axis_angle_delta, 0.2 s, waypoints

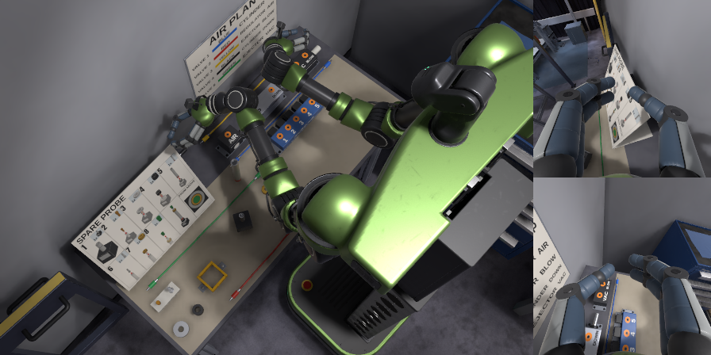R 641 -288 359, 9 -90 -42, -94 -22 28, 20, tips 0 -19 145, 12 18 147, -12 18 147. L 641 236 380, 11 92 -37, 95 -21 -23, 20, tips 0 19 145, 12 -18 147, -12 -18 147. Base. Camera -53 504 1862, 26 -23 -94, -71 -71 -2

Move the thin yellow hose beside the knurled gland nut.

right position: -1.1 0.0 0.7; rotation: 0.58 0.50 -0.64 7.0; gripper: 2.0; index: 0.0 0.0 0.0; middle: 0.0 0.0 0.0
left position: -1.1 -0.8 -0.9; rotation: -0.63 0.60 0.49 10.2; gripper: 2.0; thumb: 0.0 0.0 0.0; index: 0.0 0.0 0.0; middle: 0.0 0.0 0.0
